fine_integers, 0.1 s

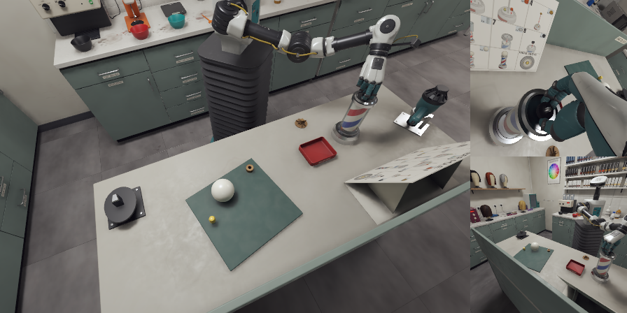R 640 -213 246, 1 0 -100, 15 -99 0, 19, tips 13 30 124, 24 65 125, 6 63 125, -10 43 56, -22 42 51. Base. Camera 503 -1049 841, -28 50 -82, 90 44 -4
63969,-21262,24571,-31288,-2313,-88,1882,1250,3026,12354,2429,6486,12500,567,6330,12496,-976,4319,5560,-2203,4189,5084,0,0,0

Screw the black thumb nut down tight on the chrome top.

63953,-21354,24175,-31377,-1708,28,436,2450,6228,10952,2141,4902,11974,567,4834,11797,-986,4343,5546,-2170,4190,5082,9,13,2
